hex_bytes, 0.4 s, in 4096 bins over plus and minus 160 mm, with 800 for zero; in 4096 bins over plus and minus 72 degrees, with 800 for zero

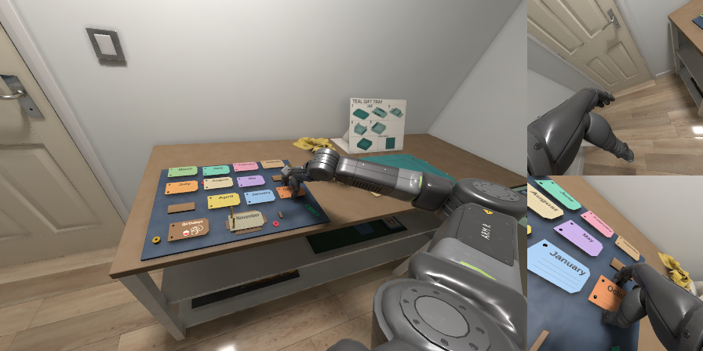R 145 445 491, -1 100 1, -29 -2 96, 54, tips 16 13 124, 24 82 125, 6 82 125, -10 40 64, -21 39 58. L -555 181 -104, 0 100 0, 61 0 -80, 96, tips 15 12 123, 21 -106 124, 4 -106 125, -13 -107 122, -28 -104 102. Base. Head -38 30. Camera 470, 6 61 79, 99 -11 0

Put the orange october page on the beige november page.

8147F87408008008009AB7F682A7FE7FA7C47FB8017C27F68017FE7D980680E7E2800800800800800800000800800800800800800800800800800800800800800800800800800800800
